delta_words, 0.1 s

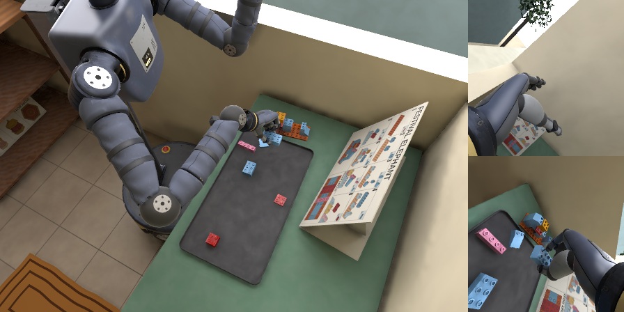R 75 892 623, 43 88 -20, 42 0 91, 14, tips 15 26 124, 15 66 125, 7 45 63, -10 42 56, -22 42 51. L 184 426 716, 16 1 -99, -99 -5 -16, 96, tips 15 12 123, 21 -106 124, 4 -106 125, -13 -107 122, -28 -104 102. Camera 1785, -5 85 53, 100 5 0

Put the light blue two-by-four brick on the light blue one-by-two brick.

R right 38 up 3 away 35 ccw 2 tipright 1 close 14t504532487i506470487m500500500r500501500l500500500 L right 0 tipaway 0
